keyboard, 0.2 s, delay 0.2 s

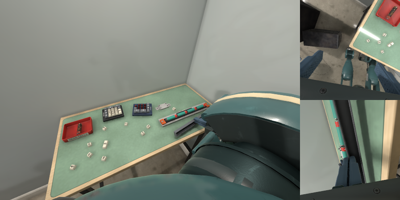R 243 460 368, -49 42 77, 23 91 -35, 1. L -401 191 91, 0 100 0, 77 0 64, 110. Base. Head -39 41. Camera 1306, 0 66 75, 100 0 0

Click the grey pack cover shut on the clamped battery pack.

R> f4 w1 i3 e2 j2 x1
